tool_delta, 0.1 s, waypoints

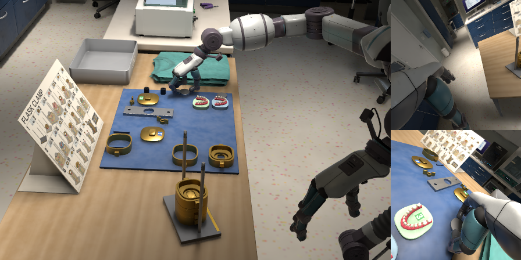R -7 997 1836, 0 100 0, -95 0 -32, 21, tips 24 29 134, 25 86 135, 9 55 81. L 301 697 758, -1 100 0, 91 1 41, 119, tips 22 14 152, 30 -130 154, 6 -130 154. Base. Camera 1019, 2 54 84, 100 -4 0

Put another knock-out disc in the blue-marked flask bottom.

R523504468500500500484t501510496i502490496m500500499 L500500500500500501500 B500499500
